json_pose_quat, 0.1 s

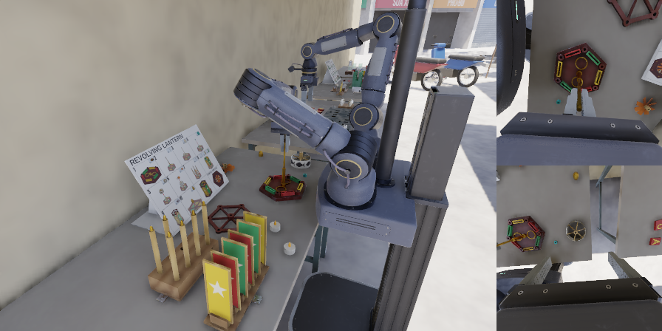R 341 -352 1147, 0 0 -100, 0 -100 0, 110. L 347 -58 1013, 0 1 -100, 99 17 0, 7. Base. Camera 8 988 1460, 40 -81 -43, -90 -43 -2
{"right": {"position": [0.341, -0.352, 1.147], "rotation": [0.001, -1.000, 0.001, 0.001], "gripper": 0.110}, "left": {"position": [0.347, -0.058, 1.013], "rotation": [0.003, -0.644, -0.765, -0.003], "gripper": 0.007}, "base": [0.000, 0.000, 0.000]}

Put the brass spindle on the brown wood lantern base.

{"right": {"rotation": [0.000, -1.000, 0.001, 0.000]}, "left": {"position": [0.348, -0.057, 1.012], "rotation": [0.001, -0.564, -0.826, 0.000], "gripper": 0.022}}
